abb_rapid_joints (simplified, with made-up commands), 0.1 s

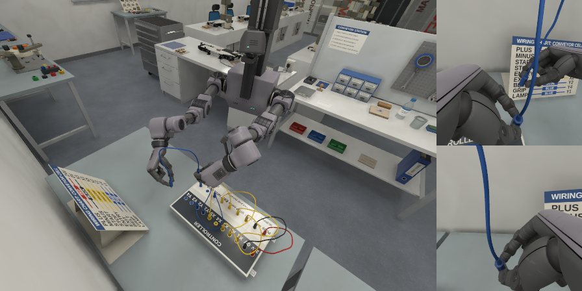R joints 85 -11 29 17 -65 43, 814 -39 302, 12 71 -70, 96 -26 -10, 0, tips 13 36 124, 21 58 126, 5 44 66, -12 42 59, -27 39 53. L joints 87 -5 33 37 -89 23, 736 53 327, -27 -66 -71, -96 20 18, 2, tips 14 -34 125, 21 -57 125, 5 -44 67, -12 -42 59, -28 -39 54. Torso joints 338. Base. Camera 1154 304 936, -67 -29 -68, -45 89 6
T_ROB_R: MoveAbsJ [84.5,-11.1,29.2,16.8,-65.0,43.5], v10, fine, tool0;
T_ROB_R: g_MoveTo 0.4;
T_ROB_R: Set_thumb [12.8,35.6,124.1];
T_ROB_R: Set_index [21.4,58.2,125.5];
T_ROB_R: Set_middle [5.0,43.7,66.1];
T_ROB_R: Set_ring [-11.6,42.1,59.0];
T_ROB_R: Set_little [-27.5,39.1,53.4];
T_ROB_L: MoveAbsJ [87.3,-5.5,33.2,36.9,-88.6,22.9], v10, fine, tool0;
T_ROB_L: g_MoveTo 1.8;
T_ROB_L: Set_thumb [13.6,-33.6,124.8];
T_ROB_L: Set_index [21.3,-56.8,125.4];
T_ROB_L: Set_middle [5.0,-43.8,67.0];
T_ROB_L: Set_ring [-11.6,-41.8,58.9];
T_ROB_L: Set_little [-27.5,-39.4,53.6];
Set_torso [338.4];
Set_base [0.0,0.0,0.0];

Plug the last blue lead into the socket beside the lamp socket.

T_ROB_R: g_MoveTo 0.0;
T_ROB_R: Set_thumb [14.5,39.5,122.8];
T_ROB_R: Set_index [21.4,53.4,124.0];
T_ROB_R: Set_middle [5.0,44.2,65.6];
T_ROB_R: Set_ring [-11.8,42.0,59.1];
T_ROB_R: Set_little [-27.7,39.0,52.9];
T_ROB_L: g_MoveTo 0.0;
T_ROB_L: Set_thumb [14.9,-39.1,122.9];
T_ROB_L: Set_index [21.3,-52.3,123.8];
T_ROB_L: Set_middle [5.0,-43.8,66.2];
T_ROB_L: Set_ring [-11.8,-41.9,58.5];
T_ROB_L: Set_little [-27.7,-39.2,53.2];
Set_base [0.0,-0.1,0.0];
